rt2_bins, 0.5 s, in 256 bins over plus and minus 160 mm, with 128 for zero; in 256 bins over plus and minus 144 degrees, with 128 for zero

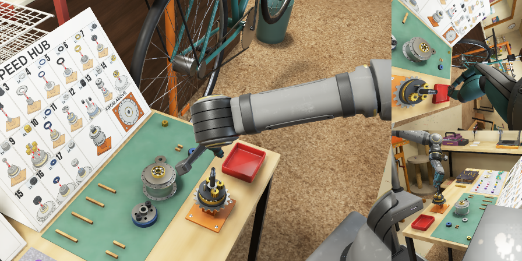R 391 112 149, -14 -35 -93, 93 -37 0, 2, tips 13 29 104, 14 50 105, 5 37 54. Camera 14 538 722, 53 -51 -68, -69 -72 1

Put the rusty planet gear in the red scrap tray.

0 140 65 70 128 128 139 255 128 128 128 128 128 128 128 128 128
